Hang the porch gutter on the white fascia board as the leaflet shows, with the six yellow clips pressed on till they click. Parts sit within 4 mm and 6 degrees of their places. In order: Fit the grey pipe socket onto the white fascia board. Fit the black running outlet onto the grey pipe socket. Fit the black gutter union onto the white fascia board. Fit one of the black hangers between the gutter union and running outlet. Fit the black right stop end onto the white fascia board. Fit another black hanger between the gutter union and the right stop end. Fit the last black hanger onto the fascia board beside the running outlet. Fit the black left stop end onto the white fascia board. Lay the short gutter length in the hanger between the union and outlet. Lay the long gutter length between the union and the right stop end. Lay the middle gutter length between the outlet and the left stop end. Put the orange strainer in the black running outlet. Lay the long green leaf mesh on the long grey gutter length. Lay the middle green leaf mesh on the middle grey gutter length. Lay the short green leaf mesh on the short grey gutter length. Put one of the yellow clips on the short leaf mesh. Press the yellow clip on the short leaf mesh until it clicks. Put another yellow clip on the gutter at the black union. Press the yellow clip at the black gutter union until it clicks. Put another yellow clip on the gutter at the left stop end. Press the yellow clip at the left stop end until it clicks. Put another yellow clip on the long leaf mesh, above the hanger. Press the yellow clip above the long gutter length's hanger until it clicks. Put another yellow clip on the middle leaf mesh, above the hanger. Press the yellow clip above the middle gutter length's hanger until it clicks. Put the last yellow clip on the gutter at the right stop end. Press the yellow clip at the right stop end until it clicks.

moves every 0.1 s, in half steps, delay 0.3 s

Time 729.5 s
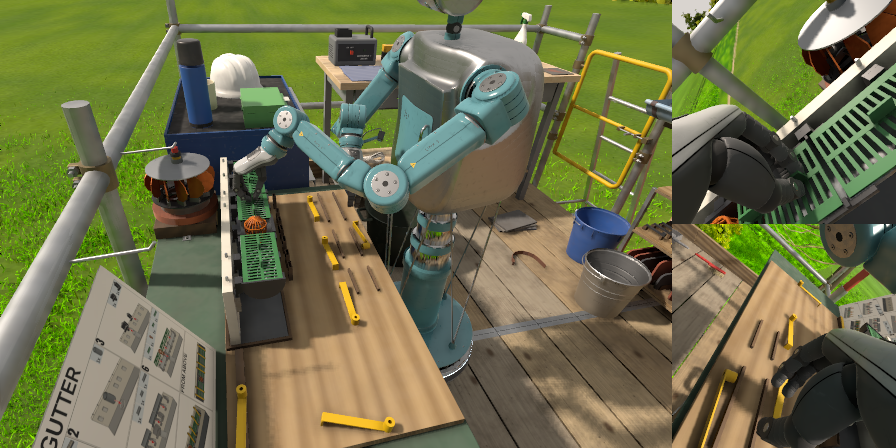C534 R516638490499600499499499400033t515523624i524571625m506570625e514621579 L451629471498600499596502529002t515463624i524447625m507446625e532602437

R436494584486500498500 L500476500500502500500t500511500i500487500
R437494581486500498500 L504458500500506500500t500507500
R442496574487500500500 L523460498499518498500
R449498564488500499500 L543474497500532496500m500499500
R460498550491500500500 L559494498499538494500
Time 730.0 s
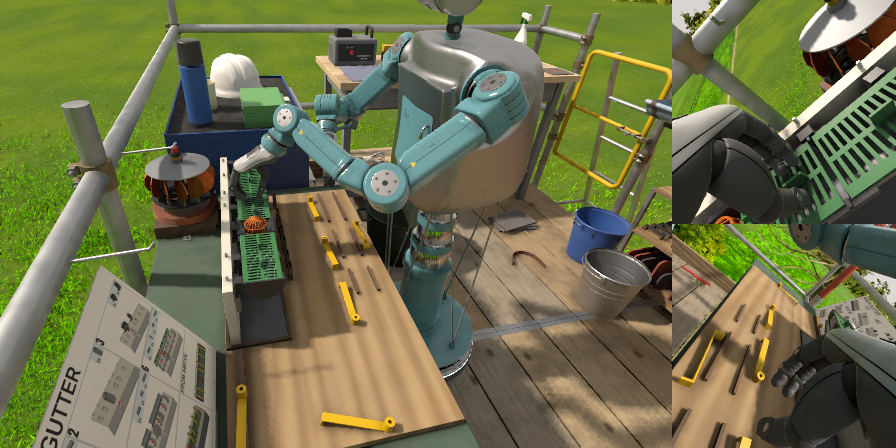C534 R498636512499599485499485401033t515523624i524571625m506570625e516614608 L451626471498600500596502528028t515475624i524432625m507432625e532601437

R471498536493500499500 L563508503500538496500
R483500521 L565520507500540496500e539512457
R494500507 L563522508497540495500
L562524508497538495500
L562528510499538494500
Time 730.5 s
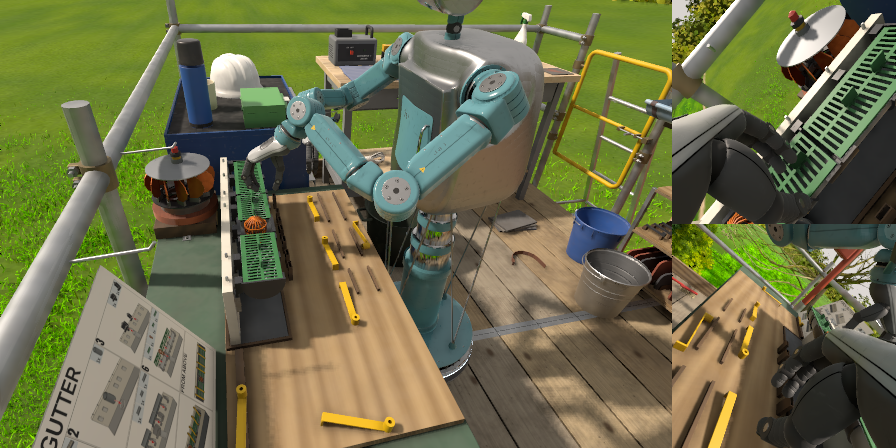C534 R486635527500597475499475403033t515523624i524571625m506570625e520606623 L462621471500600499600500502033t515477624i524430625m507429625e537602428

L561528511499540494500
L559530512498540496500
L556536511498538496500
L556540511498538496500
L551542509496538495500
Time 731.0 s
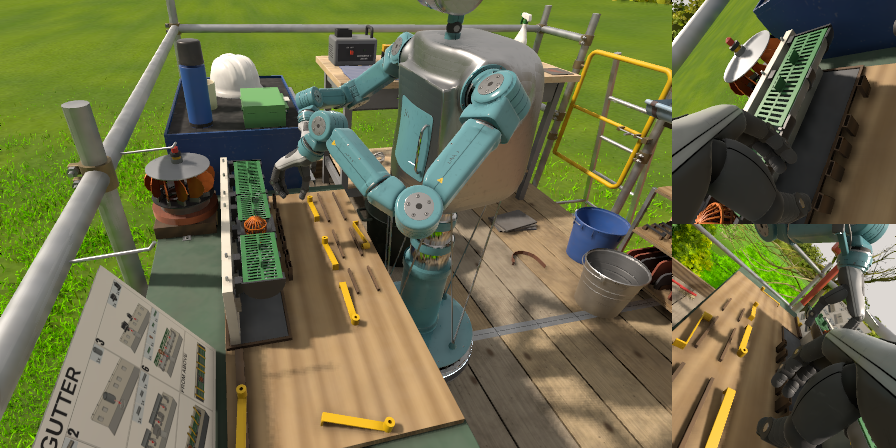C534 R485635528500597475499475403033t515523624i524571625m506570625e520605623 L479628474504600497594495466033t515477624i524430625m507429625e547605418

L546548509496538495500
L540554510496540497500
L534558506496538497500
L524556504496534497500
L517552503497532499500
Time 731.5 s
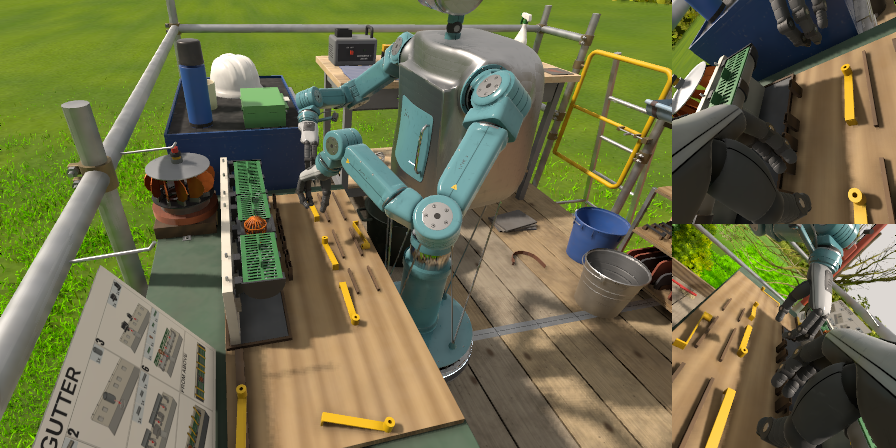C534 R486635528500597475499475403033t515523624i524571625m506570625e520605623 L493639476505600492576491436033t515477624i524430625m507429625e556607413

L507544501497524499500
L503534501499514498500
L501518502
hold
hold
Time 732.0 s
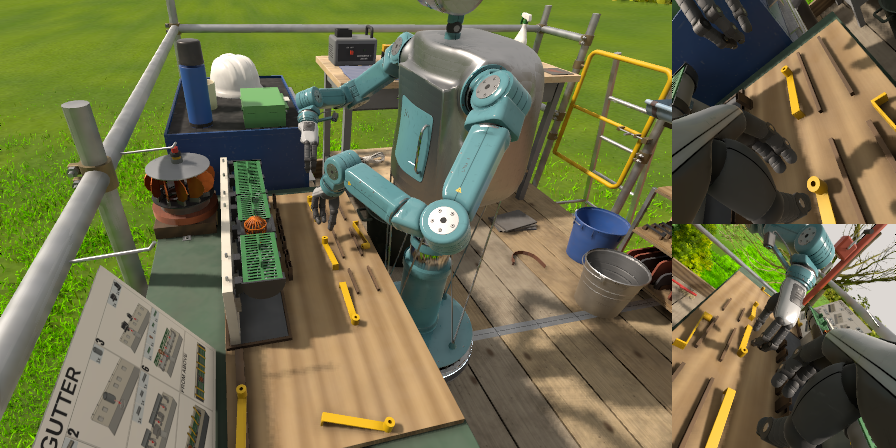C534 R486635528500597475499475403033t515523624i524571625m506570625e520605623 L499653477503599487553488416033t515477624i524430625m507429625e560608412

hold
L497514499
L496530497
L497536499
L497534499
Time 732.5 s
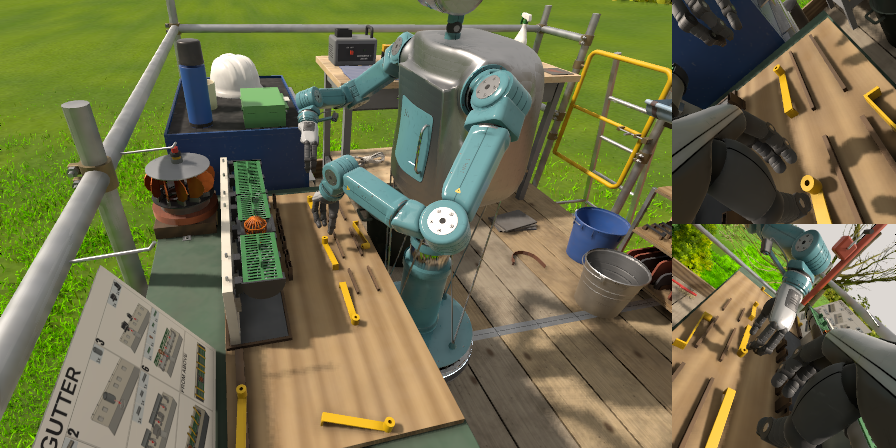C534 R486635528500597475499475403033t515523624i524571625m506570625e520605623 L499655477503599488551488415033t515477624i524430625m507429625e560609413

L500530500
L500524500
L500512500
L500504500
hold
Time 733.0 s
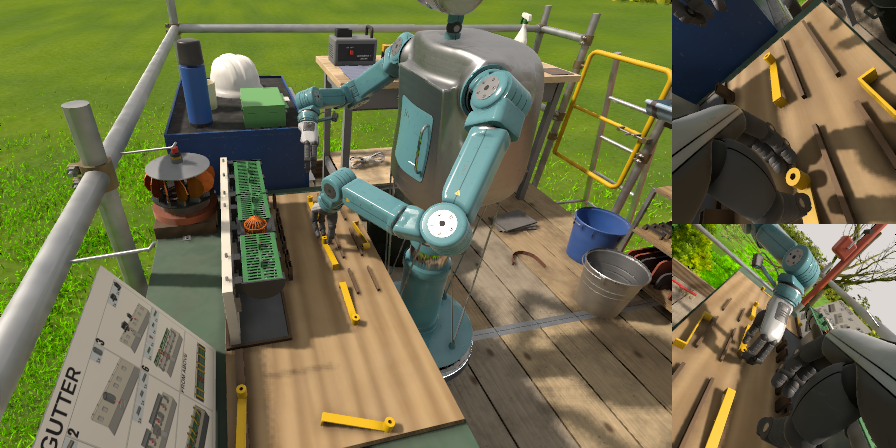C534 R486635528500597475499475403033t515523624i524571625m506570625e520605623 L499664477503599488551488415033t515477624i524430625m507429625e561611414

hold
Lt500497500i500503500m500502500
L501502502t500495500i500505500m500505500
Lt500495500i500505500
Lt500496500i500505500m500505500
Lt500496500i500505500m500505500
Lt500496500i500505500m500505500
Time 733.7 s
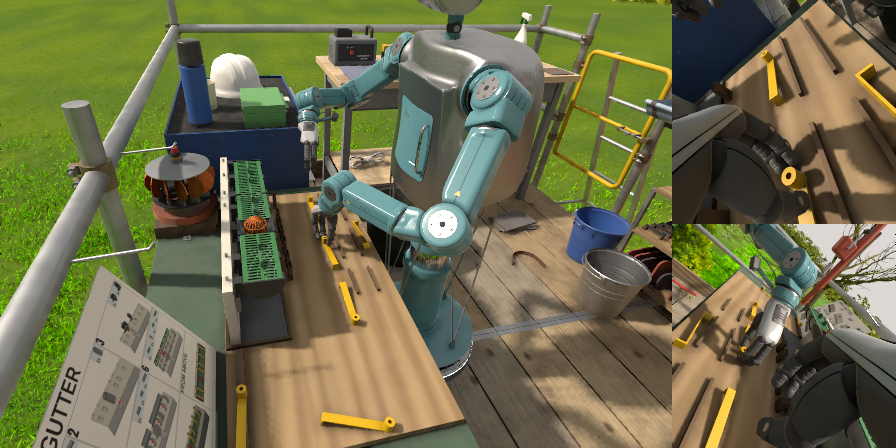C534 R486635528500597475499475403033t515523624i524571625m506570625e520605623 L499665477503599488551488415026t515474624i524433625m507433625e562612415

Lt500496500i500506500m500505500
Lt500496500i500506500m500505500
Lt500496500i500506500m500505500
Lt500498499i499502499m500501499
Lt501492497i499504498m499503498
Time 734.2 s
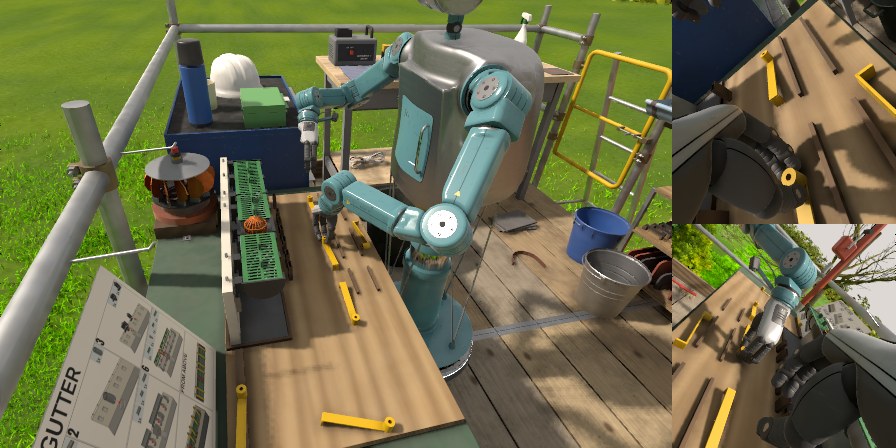C534 R486635528500597475499475403033t515523624i524571625m506570625e520605623 L499665477503599488551488415013t515468624i524441626m507440625e562612415

Lt501485495i498506497m499505497
Lt502484495i498507497m499506497
Lt501490497i499505498m500504498
hold
L500486500500498500500
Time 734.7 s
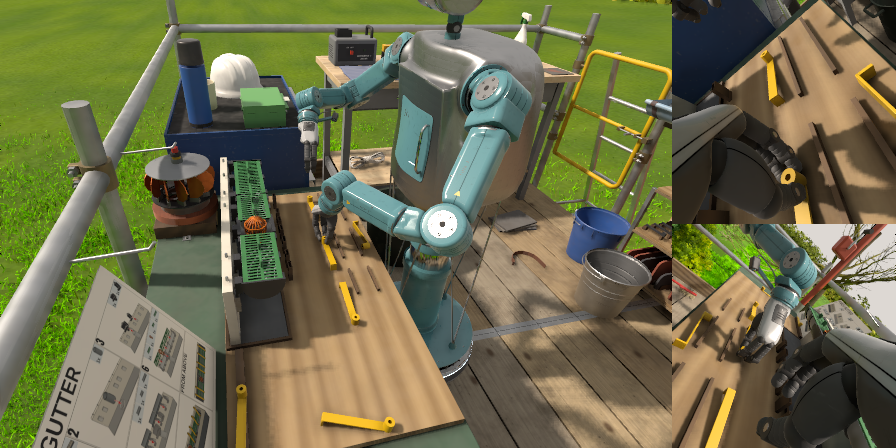C534 R486635528500597475499475403033t515523624i524571625m506570625e520605623 L499665477503599488551488415009t515466624i524443625m506442625e562612415

L500464500502492499500i499506498
L502442499503482501500
L504426498503472501500
L504416498503464501500t502489497i498506498m500505498
L504414500503462501500
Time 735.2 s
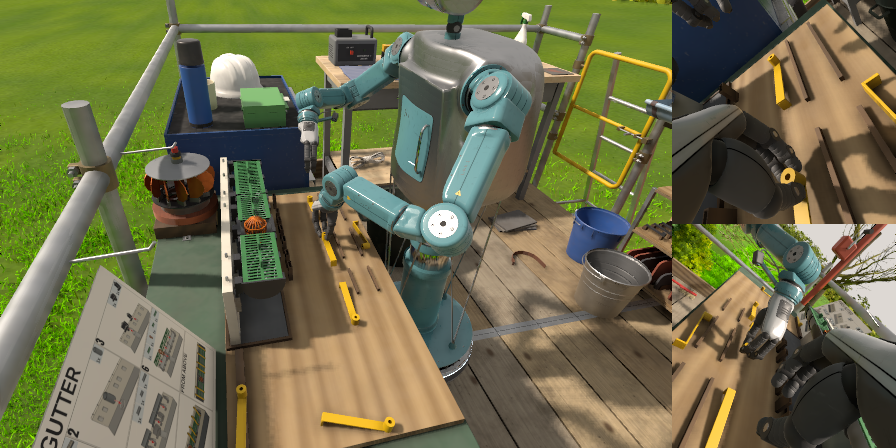C534 R486635528500597475499475403033t515523624i524571625m506570625e520605623 L499660477504599489555488417009t515466624i524443625m506442625e562611414

L499416498503464501500t502487496i498507498m500506498
L488416494503464501500t502486495i498508497
L474420492501464502500
L459428488501462502500
L447438486503462501500m499507497
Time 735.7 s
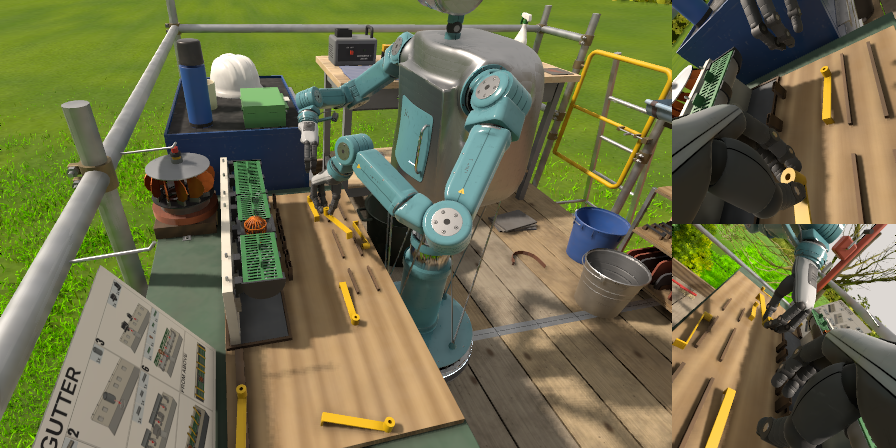C534 R486635528500597475499475403033t515523624i524571625m506570625e520605623 L499638477505600493578491438009t515466624i524443625m507442625e561609412

L436448482503464501500
L431458480501464502500
L426464480500464504500
L423470479500464504500
L421474478502464504500
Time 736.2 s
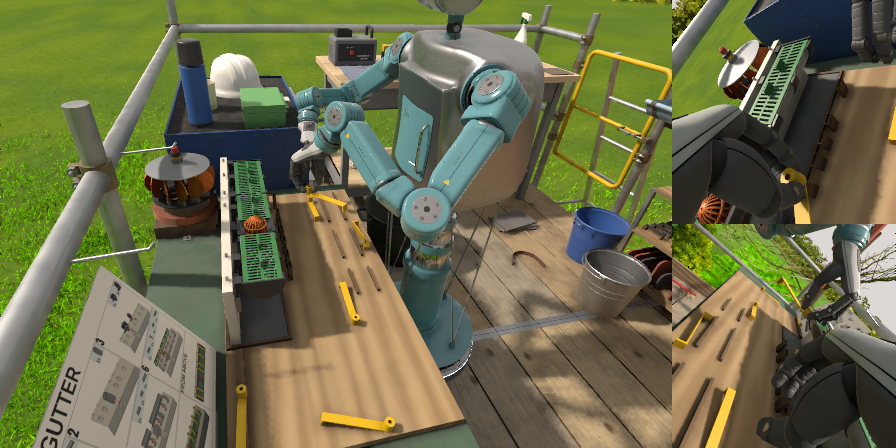C534 R486635528500597475499475403033t515523624i524571625m506570625e520605623 L486621473506600497595493468008t515466624i524443625m506442625e549604416

L421478478502462504500
L419482479500462504500
L418488477500464504500
L418492477500464504500
L418498477500464504500e460466537
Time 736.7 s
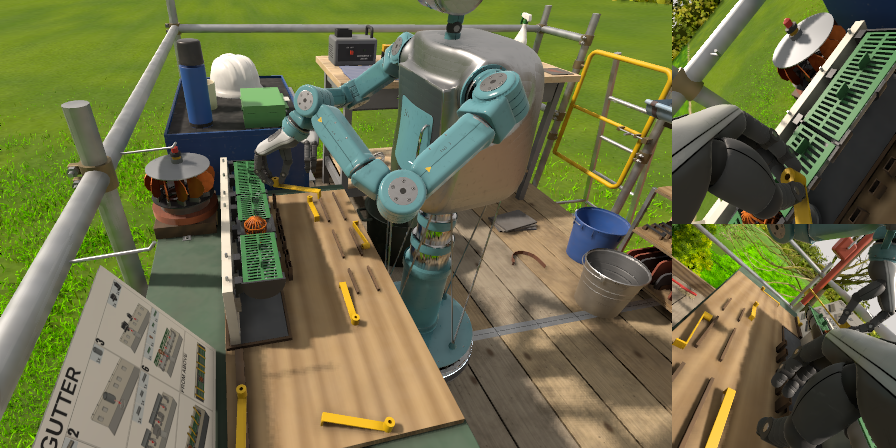C534 R486635528500597475499475403033t515523624i524571625m506570625e520605623 L465614468504600500600496502008t515466624i524443625m506442625e537598424

L419506479497464504500
L426516480497464504500
L439528484500468504500
L459536488500476504500
L480536494499486503500
